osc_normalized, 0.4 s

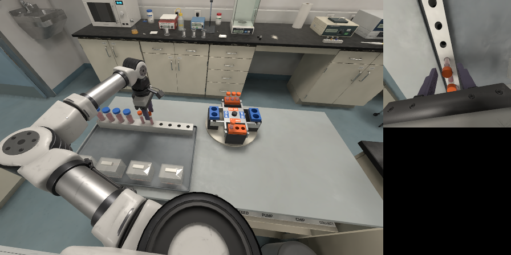R 718 259 120, 0 0 -100, -100 1 0, 44. Base. Head 6 50. Camera 246 8 610, 64 7 -77, 11 -99 0

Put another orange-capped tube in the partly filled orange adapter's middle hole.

[0.001, -0.001, -0.004, 0.000, 0.000, 0.007, 0.92, 0.000, 0.000, 0.000, 0.000, 0.000]
